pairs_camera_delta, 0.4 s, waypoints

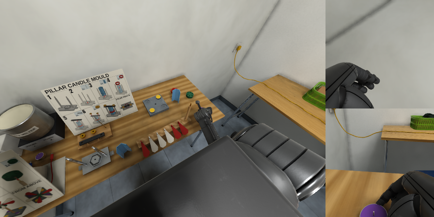R 287 8 786, -13 -2 99, 98 -17 13, 21, tips 13 15 104, 13 61 106, 5 37 59, -8 34 53, -18 33 47. L -501 -70 214, -10 -89 44, 99 -13 -4, 81, tips 13 10 103, 18 -89 104, 3 -89 105, -11 -90 102, -24 -88 86. Base. Head -27 54. Camera 655, 0 -59 -81

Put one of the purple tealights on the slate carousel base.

R: position x=-4 y=-33 z=-39 rotation rx=+0.0 ry=-0.6 rz=-0.8 grip=-15 thumb thumb_x=+0 thumb_y=+10 thumb_z=-1 index index_x=+1 index_y=-9 index_z=-2 middle middle_x=+0 middle_y=+0 middle_z=-4 ring ring_x=+0 ring_y=+0 ring_z=-3 little little_x=+0 little_y=+1 little_z=-3 | L: position x=+0 y=+0 z=+0 rotation rx=+0.0 ry=+0.0 rz=+0.0 | base forward=+0 left=+0 turn_left=+0.0
